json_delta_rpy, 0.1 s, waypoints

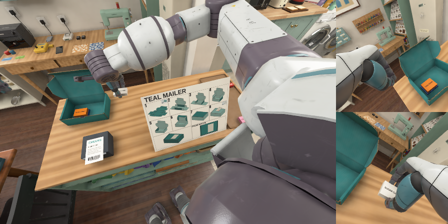R 626 -101 167, -1 0 -100, 90 -44 -1, 39, tips 21 26 153, 30 85 154, 6 86 154. L 785 296 281, 3 -25 -97, -78 61 -17, 0, tips 15 -53 152, 26 -62 154, 9 -56 78. Base. Head -36 56. Camera 100 -42 646, 45 -33 -83, -58 -81 0

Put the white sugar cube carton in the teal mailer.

{"right": {"position": {"x": 21.6, "y": 101.7, "z": -5.5}, "rotation": {"roll": 0.3, "pitch": -0.2, "yaw": 1.5}, "grip": 0.21, "thumb": {"thumb_x": 2.0, "thumb_y": 23.7, "thumb_z": -5.1}, "index": {"index_x": -0.5, "index_y": -15.8, "index_z": -4.0}, "middle": {"middle_x": 0.7, "middle_y": -7.8, "middle_z": -2.4}}, "left": {"position": {"x": -0.1, "y": 0.6, "z": -1.1}, "rotation": {"roll": 0.2, "pitch": 0.3, "yaw": 0.0}, "thumb": {"thumb_x": 10.3, "thumb_y": -32.8, "thumb_z": -15.2}, "index": {"index_x": 6.6, "index_y": 31.0, "index_z": -16.6}, "middle": {"middle_x": 0.0, "middle_y": 0.0, "middle_z": -0.1}}, "base": {"forward": -0.4, "left": 0.0, "turn_left": 0.0}, "head": {"pan": 0.2, "tilt": 0.0}}
